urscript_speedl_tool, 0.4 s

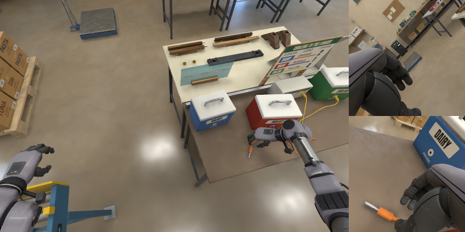R 443 826 296, -1 100 -9, -89 3 46, 24, tips 15 27 124, 22 66 125, 5 66 125, -11 40 66, -27 38 59. L -466 584 150, -18 92 34, 7 36 -93, 40, tips 15 -19 124, 23 -75 126, 5 -74 125, -13 -75 122, -34 -75 110. Base. Head -15 60. Camera 1659, 0 87 50, 100 0 0

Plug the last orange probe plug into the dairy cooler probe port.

speedl(in_tool([0.017, -0.002, 0.051, 0.01, -0.06, -0.10]), a=5) # right
rq_move(191) # right
set_thumb([0.000, 0.000, 0.000]) # right
set_index([0.000, 0.000, 0.000]) # right
set_middle([0.000, 0.000, 0.000]) # right
set_ring([0.000, 0.000, 0.000]) # right
set_little([0.000, 0.000, 0.000]) # right
speedl(in_tool([0.000, 0.000, 0.000, 0.00, 0.00, 0.00]), a=5) # left
rq_move(148) # left
set_thumb([0.000, 0.000, 0.000]) # left
set_index([0.000, 0.000, 0.000]) # left
set_middle([0.000, 0.000, 0.000]) # left
set_ring([0.000, 0.000, 0.000]) # left
set_little([0.000, 0.000, 0.000]) # left
set_base([0.000, 0.000, 0.000])
set_head([0.00, 0.00])
